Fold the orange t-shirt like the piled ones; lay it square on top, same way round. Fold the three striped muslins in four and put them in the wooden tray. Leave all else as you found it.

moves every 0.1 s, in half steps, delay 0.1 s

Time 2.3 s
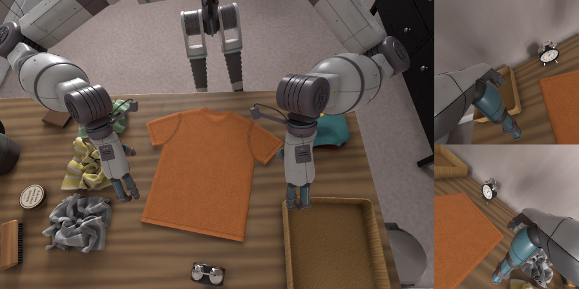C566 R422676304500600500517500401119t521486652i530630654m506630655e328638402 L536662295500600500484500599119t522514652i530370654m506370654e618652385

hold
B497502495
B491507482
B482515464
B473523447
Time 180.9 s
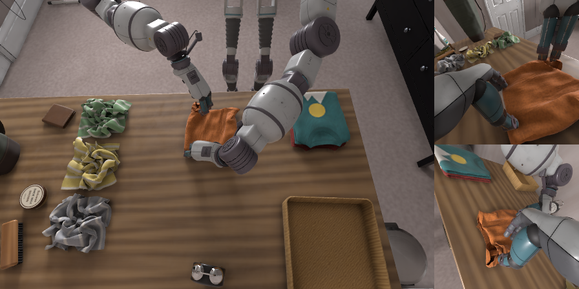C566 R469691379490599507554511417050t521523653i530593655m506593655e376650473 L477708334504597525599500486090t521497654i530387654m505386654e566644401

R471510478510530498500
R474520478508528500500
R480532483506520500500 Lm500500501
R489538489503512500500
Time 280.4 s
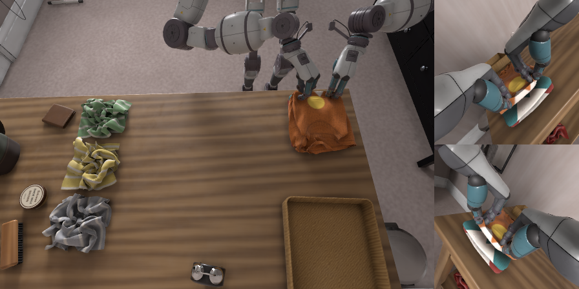C566 R570694389510597477540475412000t519548653i532563654m504565655e448683460 L595694390492597476532526591000t521452654i528431655m506432656e710658485

R499498518 L499498518
R497502517 L499500518
R499502516 L499502518
R499502516 L499502516
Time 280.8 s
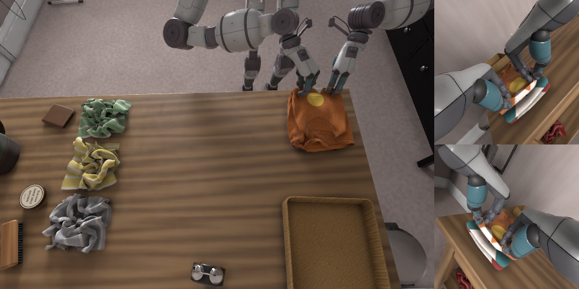C566 R570693393510597477540475412000t519548653i532563654m504565655e448684461 L595693394492597476532526591000t521452654i528431655m506432656e710658486

R499500513 L499500513
R500500508 L499500510
R499500504
hold
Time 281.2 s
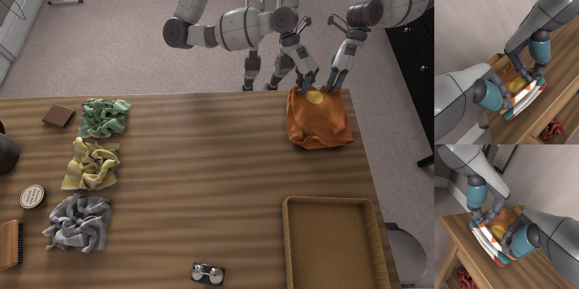C566 R570694395511597477540474412000t519548653i532563654m504565655e448685462 L595693396492597476532526591000t521452654i528431655m506432656e711658488

hold
hold
L501500501
hold
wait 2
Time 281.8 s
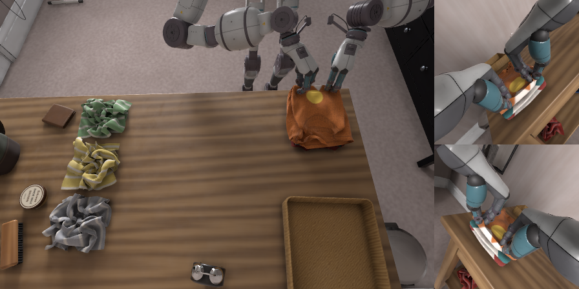C566 R570694395510597477540475412000t519548653i532563654m504565655e448685463 L595693397492597476532526591000t521452654i528431655m506432656e711658488

hold
hold
hold
L500500500
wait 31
R501502501 L500502500
R500504503 L500504503
R500508506e496498501 L500508506
R499508507e494498503 L500508508
R499508507e496500504 L499508507
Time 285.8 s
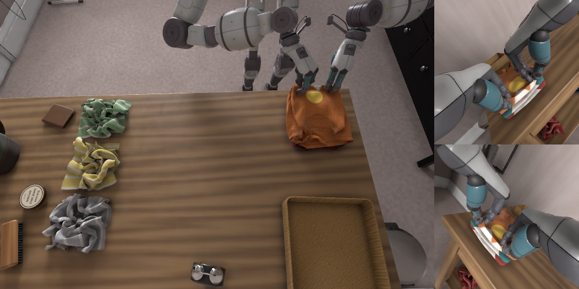C566 R570695396510597477540475412000t519548653i532563654m504565655e447685463 L595694397492597476532526591000t521452654i528431655m506432656e711658488

R499506504 L500506506
hold
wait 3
Rt506533485i497483491m502491494 Lt505465484i501521490m501511493
Rt504510495i498502498m501505498 Lt502489494i501503497m500497497
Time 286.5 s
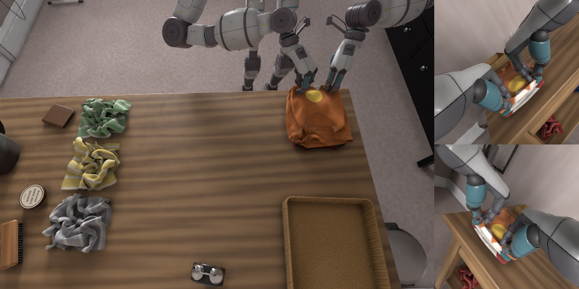C566 R570696397510597477540475412000t519548653i532563654m504565655e447685464 L595695398492597476532526591000t521452654i528431655m506432656e711658489

Rt503485500i498523502m501519500 Lt500515499i500484499m500487498
Rt503476501i499524501m501522500 Lt499523500i498480500m500481500
Rt501474501i499522500m501519500 Lt500526500i499479500m501481500
Rt500488500i500509499m500508500 Lt500512500i500491500m500490500
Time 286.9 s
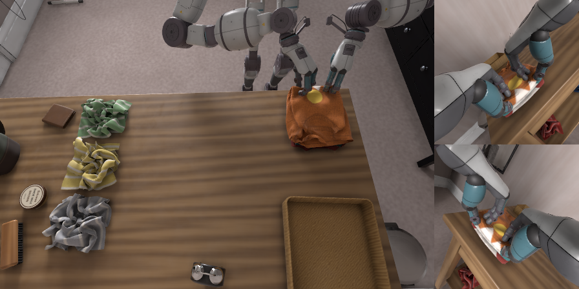C566 R570696397510597477540475412025t521537653i530582655m506583654e447685464 L595695398492597476532526591024t521463653i530418654m505419654e711658489

Rt500497500 Lt500503500i500498500m500497500
Rt500501500 Lt500499500
Li500501500
Lt500499500
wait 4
R500496500 L500496500
R500490500 L500490500
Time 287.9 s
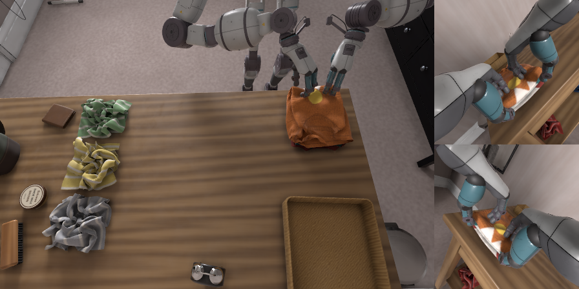C566 R570696397510597477540475412045t522525653i530591654m506591654e447685464 L595695398492597476532525591044t521474653i530410654m506409655e711658489

R500482500 L500482500
R500474500 L499474499
R501470493503498503500 L500470492503502500500
R500468483507496504500 L503468483507504498500
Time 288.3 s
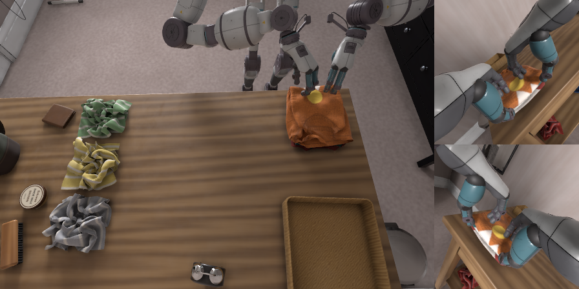C566 R570693397510597477540475412045t522525653i530591654m506591654e447684462 L595693398492597476532525591044t521474653i530410654m506409655e711657488

R500476469511494505500 L505478472511508494500
R499488460514492508500 L507488462515510493500
R499496455517490508500e511466449 L506496456518510493500e491476446
R499496455519488510500 L505496455518510493500
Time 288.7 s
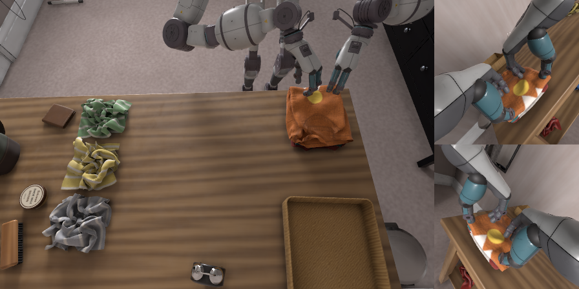C566 R570688392507598483544482412045t521525653i530591654m506591654e449680455 L596688394494598483537518591044t521474653i530410654m506409655e711654482

R498496456519488510500 L504498456518510493500
R499500460517490508500 L504502459518510493500
R499512463514492508500 L505510463517508494500
R501524470511496505500 L504520470513506496500
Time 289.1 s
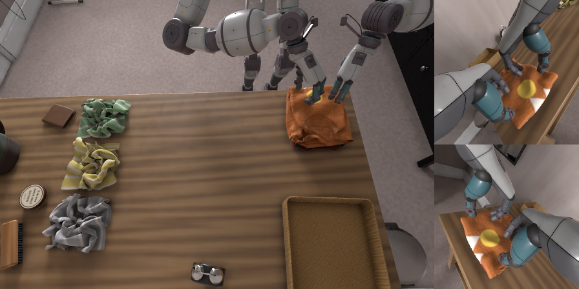C566 R569688384502600496552496415045t521525653i530591654m506591654e452674445 L597688385498600496544504590044t521474653i530410654m506409655e708651471

R501530479509498506500 L502528477510502496500
R500530486506500503500 L500532486
R500526489503500503500 L500526489503500497500
R500522492501500501500 L501522493
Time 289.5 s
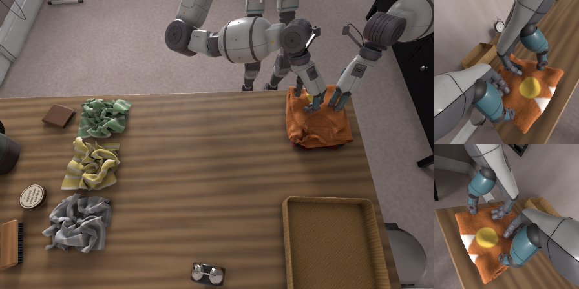C566 R569693379498600503554504416045t521525653i530591654m506591654e455673443 L597693381501600504546496589044t521474653i530410654m506409655e704652467

R501512496 L500512494501500499500
hold
R500502500
hold
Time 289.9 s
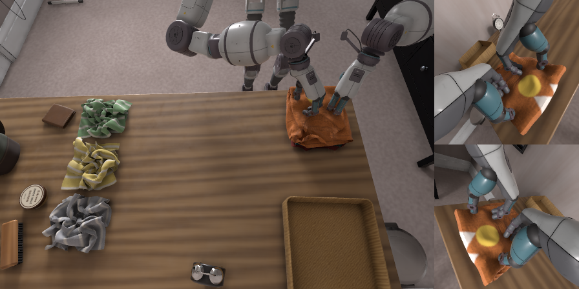C566 R569696378497600504554505416045t521525653i530591654m506591654e455674443 L598696380502600505546495589044t521474653i530410654m506409655e703653466

hold
hold
R500500497 L500500497
R501500493501500501500 L500500494
R501500487 L500500489501500499500
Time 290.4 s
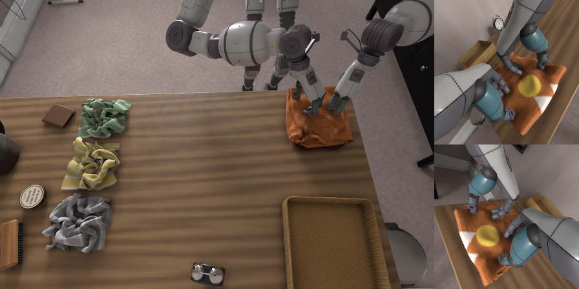C566 R569696378497600504554505416045t521525653i530591654m506591654e455674443 L598696380502600505546495589044t521474653i530410654m506409655e703653466

R501500484503500500500 L500502486
R501500482503500500500 L501500482503500500500
R501500479 L501500482503500500500
R501500479503500503500 L503498480503500497500
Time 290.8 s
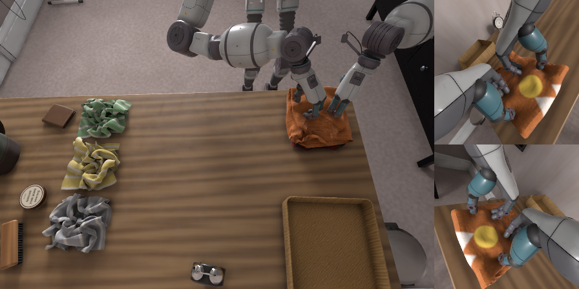C566 R569696375497600506554507416045t521525653i530591654m506591654e457673441 L598696377503600506546493589044t521474653i530410654m506409655e702653464

R501502479 L500502483
R501500479503500503500 L500500480501500499500
R501502479 L501502482503500500500e494494486
R501500482501500501500 L501498482
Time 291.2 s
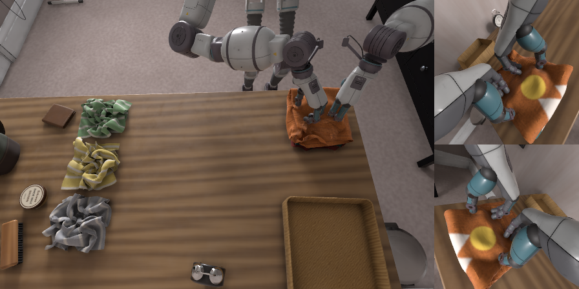C566 R569696371495600508554509416045t521525653i530591654m506591654e459672439 L598696373504600508546491588044t521474653i530410654m506410654e700653461

R500502483e504490490 L503500483501500499500
R500500486 L500500489
R501500490501500501500 L500502492501500499500
R501502496t500501500
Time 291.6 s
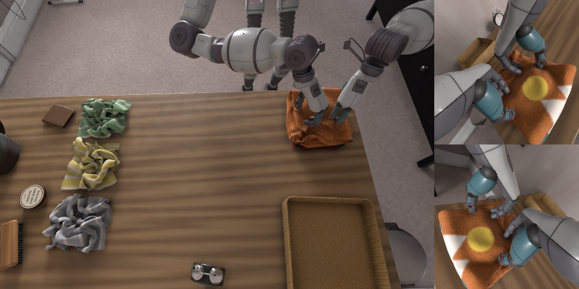C566 R570696368494599508553510416045t521525653i530591654m506591654e460670437 L598696370504600509546490588044t521474653i530410654m506410654e699652459

L500500497
hold
hold
hold
hold
hold
Rt499500500
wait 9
Rt500500501
hold
hold
hold
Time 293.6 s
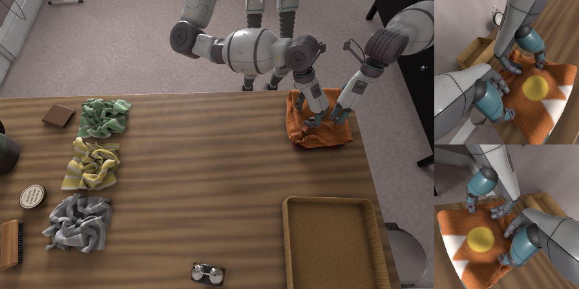C566 R570696368494599509553511416044t522526654i530591654m506591654e461670436 L598696370505599509546490588044t521474653i530410654m506410654e698652458

Rt501501499
hold
hold
hold
hold
hold
hold
Rt499500500
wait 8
Rt500499500
hold
hold
hold
Rt500501500
hold
hold
hold
hold
hold
hold
R500500494503500500500 L500500494504500499500
R500500489506500503500 L500500489507500496500
R500500480507500504500 L500500483507500496500
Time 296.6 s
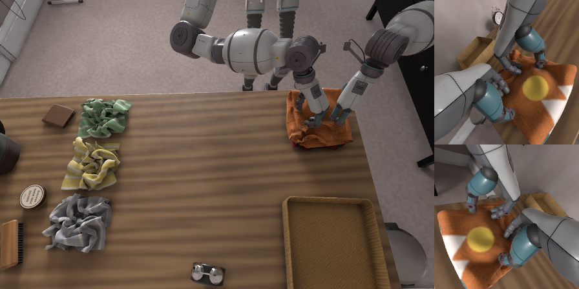C566 R570696367494599510553512416044t521526653i530591654m506591654e461670436 L598696369505599511546488588044t521474653i530410654m506410654e698652458

R501500476507500504500 L501502479507500496500
R498500473506500503500 L504502476506500497500
R498500470 L504500473
R497502472 L504500473
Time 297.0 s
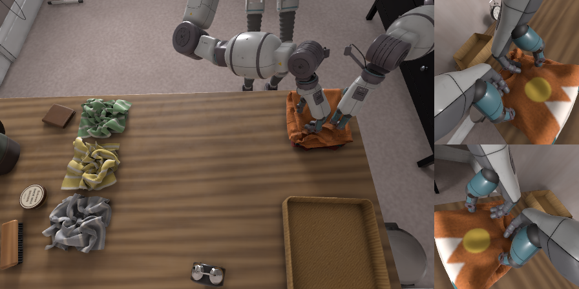C566 R569696363491599515553517417044t521526653i530590654m506590654e464668433 L598696365508599515545483587044t521474653i530410654m506410654e694651453

R497502472 L504500473
R497502472 L504502473
R497500469 L504502473
R498500470 L504502473
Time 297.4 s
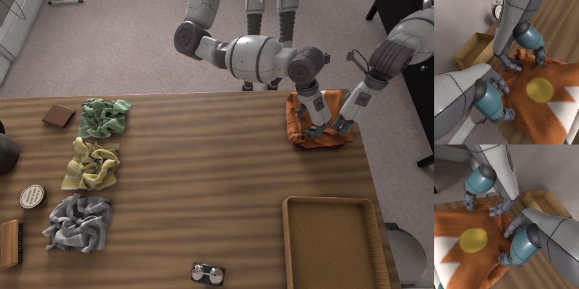C566 R569696357491599515553517417044t521526653i530590654m506590654e466667431 L599696360508599515545483587044t521474653i530410654m506410654e692651451

R498500470 L504500473
R498500470 L504500473
R498500470 L504500473
R497496472 L504498473
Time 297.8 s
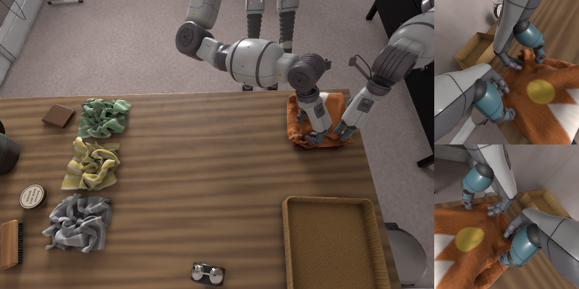C566 R568696351491599515553517417044t521526653i530590654m506590654e468666429 L600696355508598515545483587044t521474653i530410654m506410654e690651449

R495492476 L505496474
R493484479 L505490477m500499500
R493478482 L507484482
R493474485 L505478486e501484490
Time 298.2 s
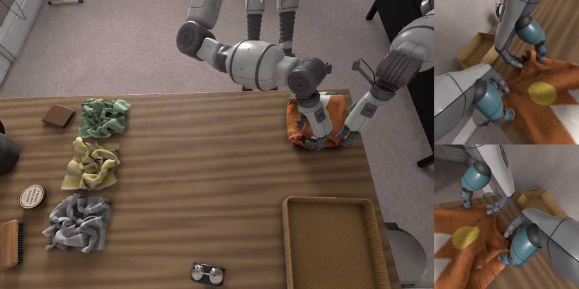C566 R567694346491599515553517417044t521526653i530590654m506590654e469664427 L601695350508598515545483587044t521474653i530410654m506410654e688650446

R493474487 L505476489
R491476489e494482492 L507476490
R489476489500498500500 L508478491
R484478490 L508476491
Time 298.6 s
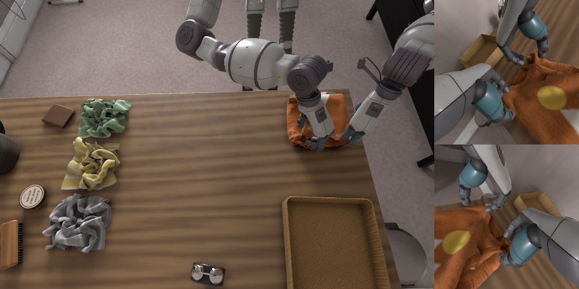C566 R566690344491599515553517417044t521526653i530590654m506590654e469661426 L602691348508599515545483587044t521474653i530410654m506409654e688647445

R482480496499498499500 L510478493500502500500
R480480497499498499500 L513476493499504501500
R480480497499496499500 L514478494499504501500
R479480496500496500500 L515478496499504501500
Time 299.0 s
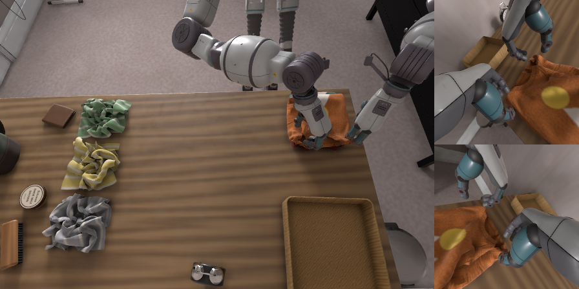C566 R562685343492599514555516418044t521526653i530590654m506590654e466659425 L604685346508599515547484587044t521474653i530410654m506409654e689645444

R479480496500496500500 L515480496
R479480496 L515478496500504500500
R480480497499496499500 L514478497499504501500
R480480497 L514478497
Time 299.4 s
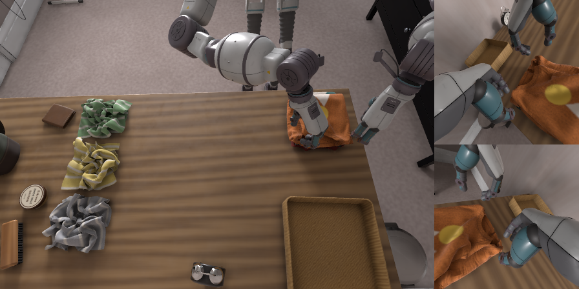C566 R558681342492599513557516419044t521526653i530590654m506590654e464657425 L607681345508599514549484585044t521474653i530410654m506409654e690643444

R479478496499496499500 L515478496497502500500
R479478496 L514478494499504499500
R479480496500496500500 L514478494500504500500
R480482497 L513480496499504501500
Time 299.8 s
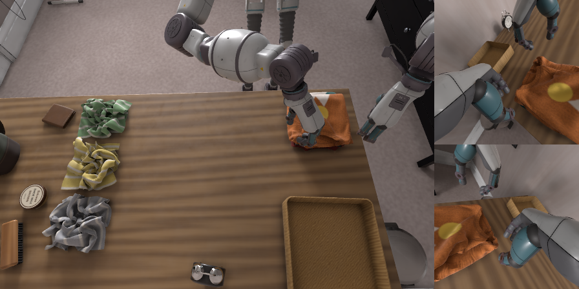C566 R554677341492599512559514420044t521526653i530590654m506590654e460655426 L610677344508599512551485585044t521474653i530410654m506409654e692641445

R483484497499498499500 L514482497
R487488499499498499500 L511486497500502500500
R490492499 L507490498
L501496499500502500500
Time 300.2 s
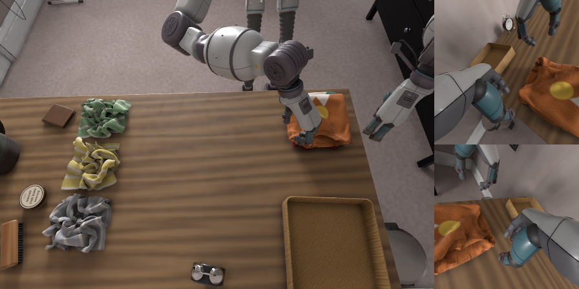C566 R551674341492599511560513421044t521526653i530590654m506590654e458654426 L612673344508599512553486584044t521474653i530410654m506409654e693640445

hold
R500500500 L500500500
hold
hold
R502502507501500501500 L499500507500498500500
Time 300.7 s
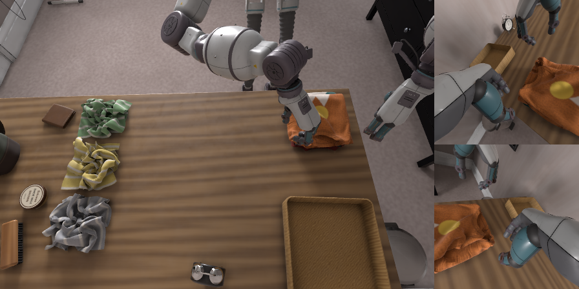C566 R550673341492599511560513421044t521526653i530590654m506590654e458653426 L613673344508599511553486583044t521474653i530410654m506409654e693640445

R504502515501502501500 L495502514503498500500
R507504527503504503500 L493504524504496499500
R510504535504504504500 L491504533506494497500
R513504541504506504500 L488504538506494497500e511496508
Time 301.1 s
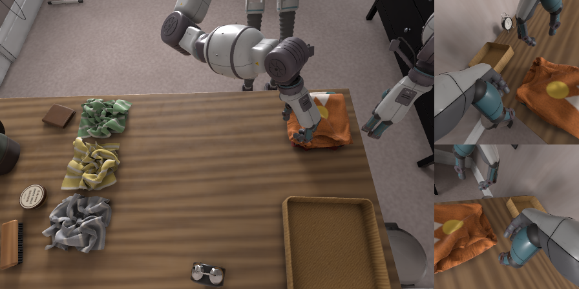C566 R551674344491599513559515421044t521526653i530590654m506590654e457654427 L612674347508599513551484584044t521474653i530410654m506409654e694640446

R515504545506506503500 L486506543506494497500
R515506545507508504500e499502501 L488506544506494497500
R515506545507506504500 L488506544507492496500
R515504545506506506500 L486504543508492497500
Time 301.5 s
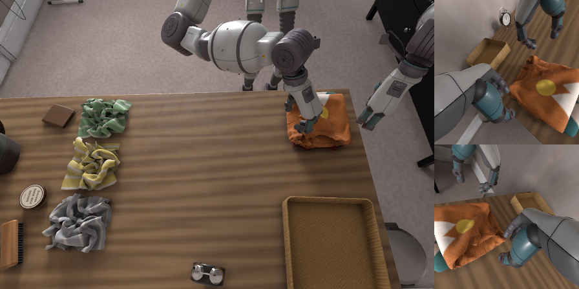C566 R554675352490598516555519419044t521526653i530590654m506590654e457655428 L609675354509598517548481586044t521474653i530410654m506409654e696640448

R515506548507506504500 L486506543508494497500
R515506548507508504500 L486506543506494497500
R515508545507508504500 L488506544506494497500
R515506545507506504500 L487506545507492496500
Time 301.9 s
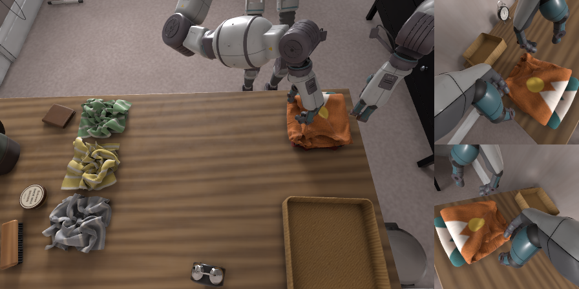C566 R557676363488597521550525417044t521526653i530590654m506590654e458656428 L607676364511597522543476587044t521474653i530410654m506409654e697640449

R515506545507506504500 L486506543508492497500
R519510544504506504500 L484510543507494498500
R520514542504506504500 L484514540504496499500
R525518538 L482518538504496499500
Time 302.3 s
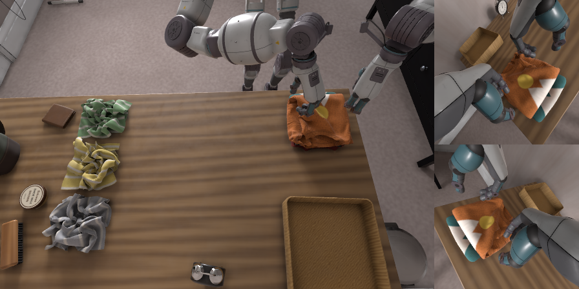C566 R560678372486596525546529416044t521526653i530590654m506590654e459659429 L604677373511596527538471588044t521474653i530410654m506409654e697641450

R526522536504502501500 L481522534
R526530531 L481530529501498499500
R522534524 L481536523501500499500e496510504
R517540517 L485540519
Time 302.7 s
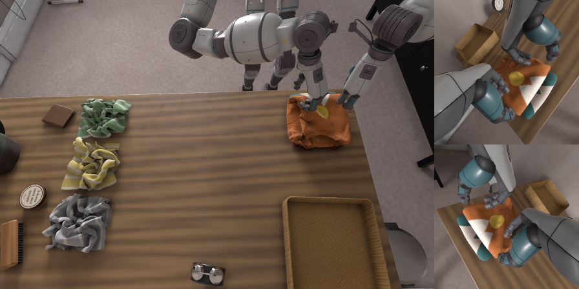C566 R565682379485595527544531416044t521526653i530590654m506590654e462662429 L600682380512595528536470588044t521474653i530410654m506409654e697644452

R514544514 L487540513
R509546508 L494544509
R503540503 L499538504
R500532503 L500532503
